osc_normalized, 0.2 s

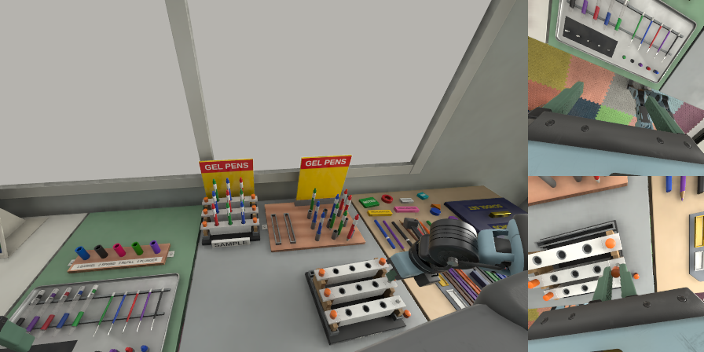R 293 -441 111, 21 -2 -98, -10 -99 -1, 15. L 327 382 237, 1 1 -100, 0 -100 -1, 110. Base. Head -16 36. Camera 120 -24 648, 78 -22 -59, -27 -96 0

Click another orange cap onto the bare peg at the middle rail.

[0.004, -0.009, -0.077, 0.000, 0.000, 0.000, 1.00, 0.000, 0.000, 0.000, 0.000, 0.000, 0.000, -1.00, 0.000, 0.000, 0.000, 0.000, 0.000]
